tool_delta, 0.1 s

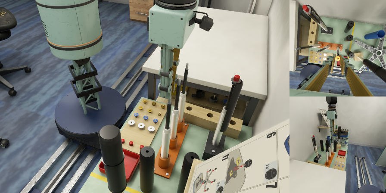R 66 403 506, -1 100 2, -39 1 -92, 21. Base. Camera 799, 0 65 76, 100 0 0

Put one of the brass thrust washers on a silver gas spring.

R511500504499501500492 B500500500
